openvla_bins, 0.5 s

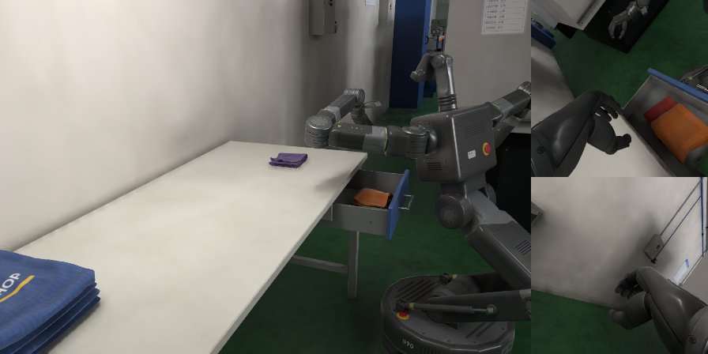R 889 -110 2238, -43 50 75, -46 -84 29, 34, tips 15 22 124, 21 72 126, 4 72 125, -12 71 122, -27 74 109. L 422 -144 1892, -8 97 21, -66 11 -75, 40, tips 15 -19 124, 21 -74 125, 4 -74 126, -12 -75 122, -28 -77 109. Base. Camera 1405, -3 -94 -33

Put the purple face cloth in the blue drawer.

128 128 128 128 128 128 92 128 128 128 128 128 128 128 128 128 128 128 128 128 128 128 57 122 155 125 109 122 116 128 128 128 128 128 128 128 128 128 128 128 128 128 128 128 128 128 128
